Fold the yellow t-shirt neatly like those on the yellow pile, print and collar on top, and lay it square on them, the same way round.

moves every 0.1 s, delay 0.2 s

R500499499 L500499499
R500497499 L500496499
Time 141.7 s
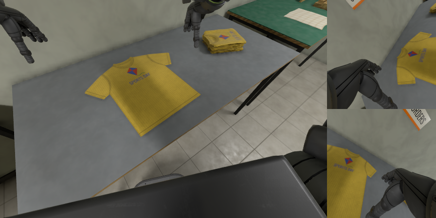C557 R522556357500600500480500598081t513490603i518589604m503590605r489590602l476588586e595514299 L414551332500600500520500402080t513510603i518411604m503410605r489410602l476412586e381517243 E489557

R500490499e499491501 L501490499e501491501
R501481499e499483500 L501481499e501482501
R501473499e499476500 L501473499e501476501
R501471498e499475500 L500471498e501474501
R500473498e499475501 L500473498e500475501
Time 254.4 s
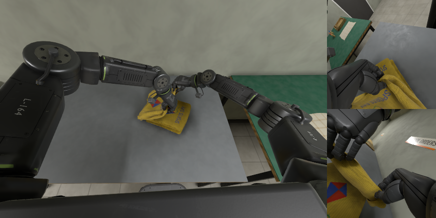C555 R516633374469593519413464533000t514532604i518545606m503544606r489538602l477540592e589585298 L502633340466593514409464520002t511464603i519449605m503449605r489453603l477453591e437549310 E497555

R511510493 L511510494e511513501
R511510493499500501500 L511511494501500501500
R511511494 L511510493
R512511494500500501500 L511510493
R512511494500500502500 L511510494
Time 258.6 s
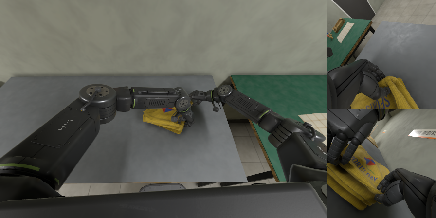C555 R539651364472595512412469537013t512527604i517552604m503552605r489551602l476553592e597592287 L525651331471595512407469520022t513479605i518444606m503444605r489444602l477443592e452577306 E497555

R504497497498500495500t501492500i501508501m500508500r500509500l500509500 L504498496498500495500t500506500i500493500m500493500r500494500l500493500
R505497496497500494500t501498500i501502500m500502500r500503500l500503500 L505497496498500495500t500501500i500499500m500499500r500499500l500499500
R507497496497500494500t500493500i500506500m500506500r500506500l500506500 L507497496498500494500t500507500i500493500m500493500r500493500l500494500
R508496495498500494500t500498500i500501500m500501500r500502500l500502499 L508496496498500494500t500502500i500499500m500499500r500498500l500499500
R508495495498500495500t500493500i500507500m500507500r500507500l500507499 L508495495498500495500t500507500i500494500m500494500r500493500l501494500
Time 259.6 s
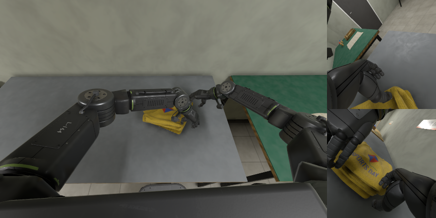C555 R546648362485599506409484538040t512513604i518566605m503566605r489566602l477568592e602585288 L531648328485599506404484522044t512489605i518432606m503432605r489432602l477430592e450580305 E497555

R507476495499500497500t500493500i500507500m500507500r500507500l500506499 L502476493499500497500t500507500i500494500m500493500r500493500l500493498
R506472494499499497500t500498500i500502500m500501500r500501500l500501500 L501472492499500497500t500503500i500498500m500498500r500498500l500495499
R506470493498500497500t500493500i500507500m500506500r500506500l500506499 L498471491499500497500t500506500i500494500m500494500r500494500l500494498
R505470494t500498500i500502500m500502500r500502500l500502500 L494470491499500497500t500503500i500497500m500497500r500497500
R504471494498500498500t500493500i500507500m500507500r500507500l500505498 L491471491t500505500i500495500m500495500r500495500l500495498e484486504
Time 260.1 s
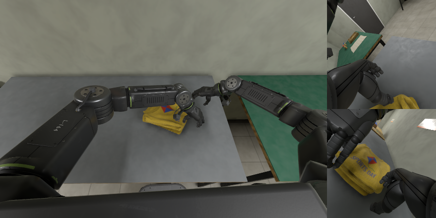C555 R549640360490599504408489538054t512506604i518573606m503573605r489573602l477575591e606579286 L534640326489599504403489522058t512496605i518425606m503425605r489425602l477424591e448577306 E497555

R502473494499500497500t500497500i500502500m500503500r500503500l500502499 L489473491498500497500e484486504
R500477495499500497500t500493500i500507500m500507500r500507500l500506498 L488477492t500505500i500496500m500496500r500496500l500497498e483489502
R499481496499500497500t500497500i500502500m500503500r500503500l500502499 L487482494498500497500i500497500m500496500r500496500l500498499e484493501
R499487497t500494500i500506500m500506500r500506500l500505498 L489487495t500504500i500496500m501496500r500496500l500497499e487496500
R498491497 L492492496
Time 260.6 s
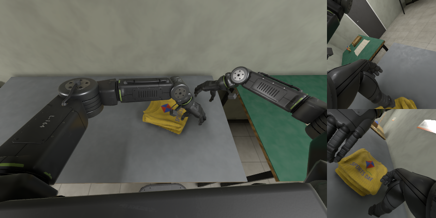C555 R551629358494600503408493538066t512500605i518579606m503579606r489579602l477580590e610573285 L531628323493600503403493522070t512502605i518419606m503420605r489419602l477418589e441571308 E497555

L495495497
R499497498 Lm500499500
hold
hold
hold
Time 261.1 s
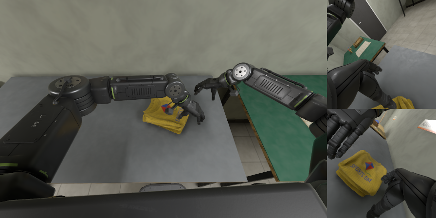C555 R551625357495600502408495538078t512494605i518585606m503584606r489585602l477584588e611572285 L528625322495600502403495522078t512506605i518415606m504416606r489415602l477416588e437570308 E497555

R499499498t501499500i500501500m500501500r500501500l500501499 L498499498t501501500i500499500m500499500r500498500l500499499
R500498497 L497498498500499500500
R501496496500501500500 L495496498500497500500t500501500
R502494494500502500500m500501500r500501500 L492495498500495500500t500501500m500499500
R503493492500504500500 L489493498500494500500
R504491490500504500500l499503498 L486492498501492500500i500499500l500499500
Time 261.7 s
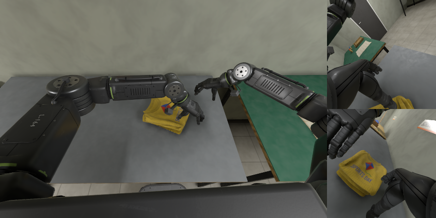C555 R551624356495600502408495539080t513493604i518585606m503585606r489586603l477582589e611571284 L527624321495600502402495520079t513507604i518415606m504415606r489414602l477415587e436569308 E497555

R505490488500505499500 L483490497501490499500
R507488487499506499500t500499500i500502500m500501500 L479489497500489499500i500498500m500499500
R508487484499507499500 L475487498500487499500
R509486483499508500500r500501500l499504498 L472487499500486499500t500501500r501499500
R510487481500508500500 L469487499500485499500
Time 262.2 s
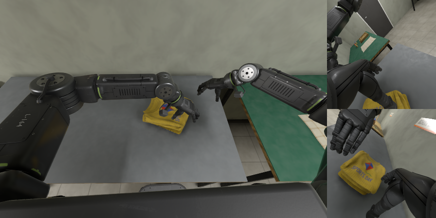C555 R554621352496600502411496545081t513492604i518586605m503586606r489586603l477583589e615569280 L521621321495600502400495507080t513508604i518414605m504414606r489414602l477414587e429567307 E497555

R511487481500508500500m500501500 L467487499500485499500
R511488480500508499500t500499500l500502499 L465488500500485500500
R510488480499508499500i500501500 L463488501500485500500i500497499m500499500r500499500e467489486
R510489479499508499500 L461489502500485500500
R511489479499508500500r501501500 L460490503500485499500t500501500l500499500
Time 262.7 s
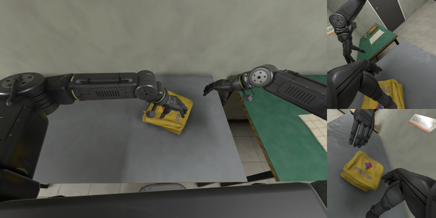C555 R559615345497600502417496556081t513492604i518587605m503587606r489587603l476586587e621564272 L508615321496600501401497485080t513509604i518415606m504413606r490412602l477414587e415563303 E497555

R511490479499508500500 L458491504500485499500
R511491478499508499500t500499500m500501500 L456491504500485499500
R511491478499508499500 L454492505500485500500
R512492477500508499500l500501500 L453492505500485500500m500499500
R512493477500508499500 L451493506500485500500
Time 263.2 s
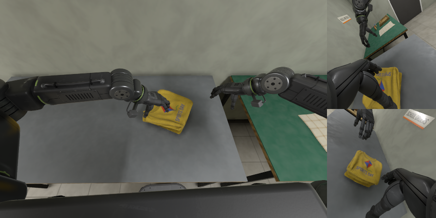C555 R564611336498600501424498565081t513491604i518588605m503588606r490588602l476587587e625559262 L490611323498600501407498464080t513509604i518414605m504412606r490412602l477415587e400560294 E497555

R512493477499508500500i500501500r500501500 L450494507500485499500r500499500e469491467
R512494477499508500500 L448495508500485499500t500501500
R512494476499508500500t500499500m500501500 L446495509500485500500i500498499l499498499
R513495476500508499500 L444495509500485500500
R513496475499507499500l500502499 L443496510500485500500m500499500
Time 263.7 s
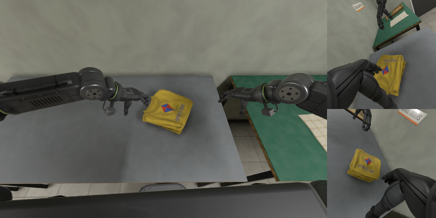C555 R569609327498600501433498574081t513491604i518588605m503588606r490589602l477586587e628553251 L470609326499600500417499444080t513510604i518414605m504412606r490411602l477415587e386557281 E497555

R512497476499507499500 L445497510500486500500l500499499
R511498478499507499500 L447497509500487500500i500496499
R510499480499506500500e499492478 L453498509501488500500
R509499483500505500500r500501500 L458499508501490500500l500498499
R507499486500504500500 L465499507500492500500
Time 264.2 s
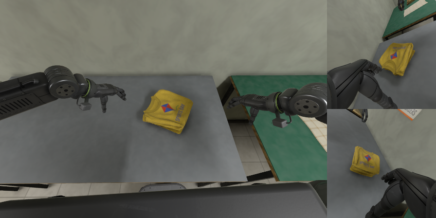C555 R575607318500600500441500581081t513490603i518587605m503589606r490589602l477588586e629546240 L447607331500600500430500428080t513510603i518414605m504411606r490410602l477415587e377556265 E497555

R506499488500504499500 L472499505500493500500
R504499491 L480499503500495500500
R503499494 L487500502
L493500501
R501500498
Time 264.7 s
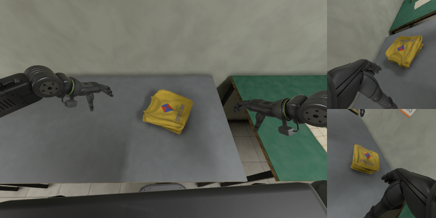C555 R578607313500600500446500584081t513490603i518587605m503589606r490590602l476588586e628544232 L434607334500600500438500421080t513510603i518412604m504411606r490410602l476412586e374555258 E497555

hold
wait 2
R499499500r500499500
R498499501 L501500498500499500500
R496499503 L503501497
R494500506i499500500r500499500l500499500 L504502497
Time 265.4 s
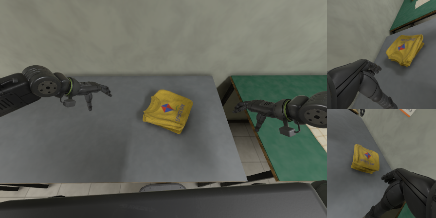C555 R578607312500600500446500584081t513490603i518587605m503589606r490590602l476588586e628543232 L433607334500600500439500421080t513510603i518412604m504411606r490410602l476412586e374555257 E497555

R492500509501499500500t500501501i500501500m500499500 L506502496
R490500511501498500500i499500500r500499500l500499500 L507503496500499500500
R487499514501498499500t500505502i500498501 L509504495
R485499517501498499500t500502500i500499500r500499500l500500501 L510505494
R482499520502497499500t500504501i500498501 L512506493501499500500
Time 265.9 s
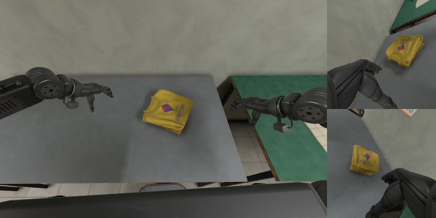C555 R575607316500600501445500583081t513491604i517587605m503588606r490588603l477586586e629546236 L435608333500600500440500420080t513510603i518412604m504411606r490410602l476412586e374556257 E497555

R480500523502497499500t500508502i500497501m500498500r500498500l500499501 L514508492501498500500
R478500526502497499500t499500500i500499500m500501499 L516509491500498500500
R475501528502496499500t500506501i500495501m500498500r500498500l500498501 L517510491500498500500
R474501531503496498500t500496499i500501500l500501500 L517510491500497500500
R472501532503496498500t500502500r500498500l500498501 L518511490
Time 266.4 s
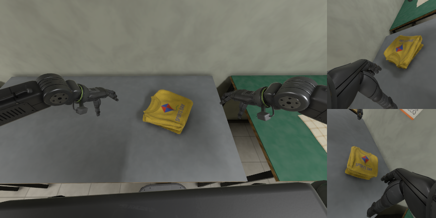C555 R567607326502600502441499581076t513497605i517583606m503588605r490586603l477586587e629552249 L441612330500600500442500419080t513510603i518412604m504411606r490410602l476412586e374557259 E497555

R472500533503496498500t500511501i500499500m500496500 L519512490500497499500e504504510
R472501533503496499500t500500499i500501499r500497500 L519512490
R472501533503496499500 L519512490500498500500
R472502533503495498500t500494499m500497500r499498500l499500500 L519513490500498500500
R472503533503495498500l499500500 L518513490500497500500
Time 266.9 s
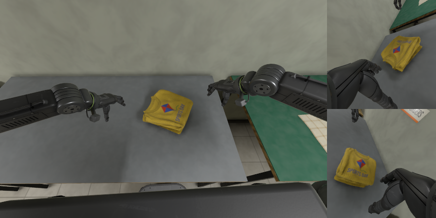C555 R556608340504600506436498577067t513502606i517578607m503583605r490583602l477582589e624560266 L448617327500600500445500417080t513510603i518412604m504411606r490410602l476412586e376559262 E497555

R472503533503495498500t500501500m500497500r500498500l500499500e477510537 L518513491
R473503533503496499500 L518514491500497500500
R473504533503496499500t500507501r500497500 L518514491
R473504533503496498500t500501500i501506499m500499500r500499500l500501500 L518515491500497500500
R473505533503496498500t500502500i501503499m500498500r500498500 L517515491
